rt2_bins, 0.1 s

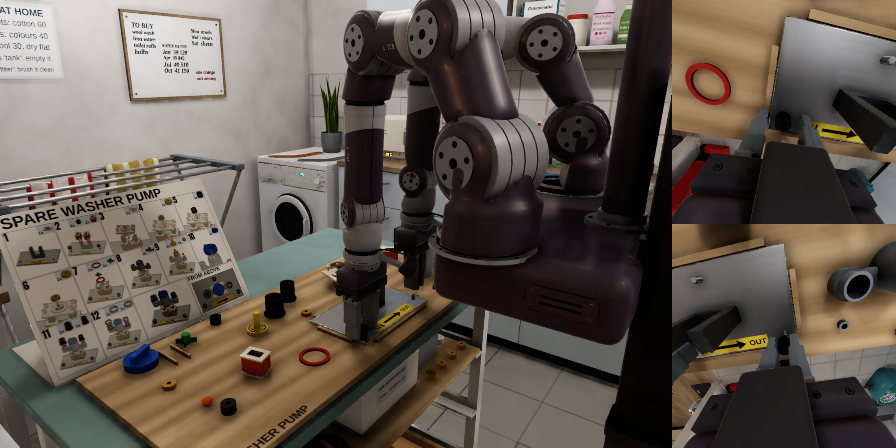R 317 -99 63, 0 1 -100, 1 -100 -1, 17. L 318 90 38, 0 0 -100, 1 -100 0, 44. Base. Camera -159 744 482, 61 -74 -29, -77 -63 -1

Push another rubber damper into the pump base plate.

0 128 128 128 128 128 128 232 128 128 130 128 128 128 135 128 128 128
